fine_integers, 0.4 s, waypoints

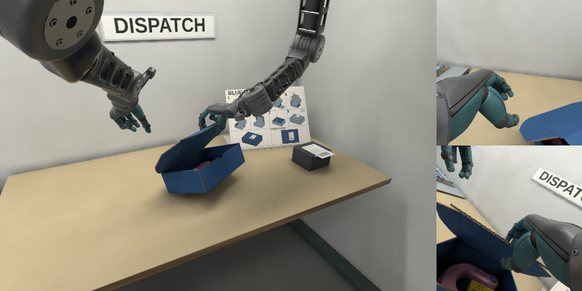R 288 -45 220, 42 0 -91, 91 1 42, 34, tips 14 25 123, 24 74 125, 6 73 124, -11 44 62. L 379 177 284, -4 -49 -87, -100 -1 5, 40, tips 15 -19 124, 24 -74 125, 6 -75 125, -10 -40 67. Base. Camera -234 652 577, 51 -74 -43, -82 -57 0
28822,-4514,22012,19739,19870,4343,3362,1434,2453,12344,2371,7354,12452,606,7276,12398,-1063,4387,6170,37916,17737,28395,19364,-19010,4535,4025,1513,-1918,12385,2358,-7405,12523,641,-7481,12498,-1008,-4020,6657,0,0,0

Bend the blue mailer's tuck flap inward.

28982,-4540,21826,19784,19843,4307,3976,1512,2044,12387,2322,7610,12519,606,7476,12498,-968,4112,6035,37945,17739,28400,19365,-19011,4538,4043,1526,-1892,12386,2354,-7445,12508,638,-7488,12494,-993,-3976,6602,0,8,-1
